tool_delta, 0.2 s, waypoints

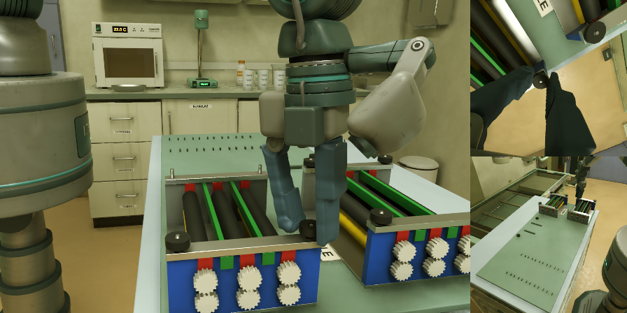R 95 184 356, 8 99 -6, 80 -10 -60, 24. Base. Camera 296, 0 28 96, 100 -1 0

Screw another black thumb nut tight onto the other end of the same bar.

R490496500500490606476 B501499500
